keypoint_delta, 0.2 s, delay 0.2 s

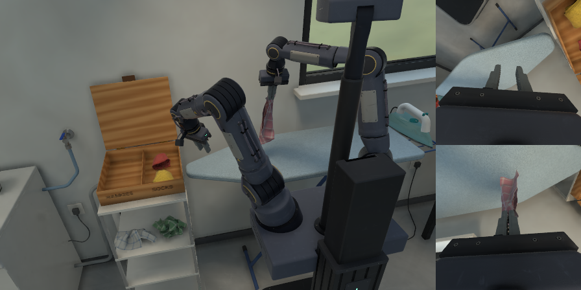R 186 530 1206, -5 96 28, -100 -3 -8, 2. L -104 679 1065, 25 92 29, -80 2 60, 30. Base. Camera 1745, -4 53 85, 100 7 0

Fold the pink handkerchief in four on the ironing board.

R558453514490492523499492522 L550502486536476532531476527 B500500500
